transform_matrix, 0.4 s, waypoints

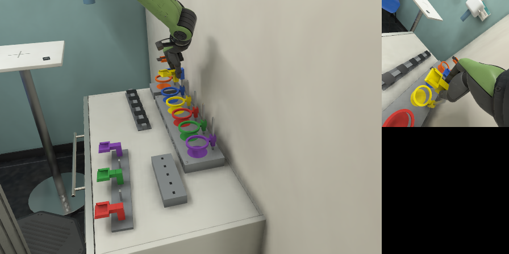R 317 -623 174, 15 -12 -98, 75 66 3, 6, tips 15 31 124, 16 59 126, 6 45 63, -10 43 56. Base. Camera -638 -935 602, 81 22 -54, 26 -97 0
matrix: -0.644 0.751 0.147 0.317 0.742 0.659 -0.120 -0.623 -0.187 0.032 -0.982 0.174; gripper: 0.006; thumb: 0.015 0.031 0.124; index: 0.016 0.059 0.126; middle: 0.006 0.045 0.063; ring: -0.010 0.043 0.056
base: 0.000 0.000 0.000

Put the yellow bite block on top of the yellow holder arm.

matrix: -0.508 0.841 0.188 0.332 0.811 0.540 -0.223 -0.660 -0.289 0.039 -0.957 0.179; gripper: 0.000; thumb: 0.017 0.043 0.121; index: 0.018 0.048 0.123
